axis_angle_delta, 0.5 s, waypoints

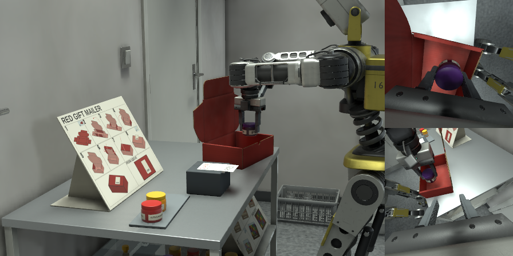R 509 -263 1018, 6 74 -67, 100 -7 0, 50. L 439 -73 929, 0 0 -100, -100 8 0, 54. Base. Camera -383 1810 1355, 49 -85 -20, -87 -49 -2

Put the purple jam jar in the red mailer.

right position: 0.0 0.0 0.0
left position: 0.0 0.0 -2.9; rotation: -0.23 -0.07 0.97 0.5; gripper: 4.4
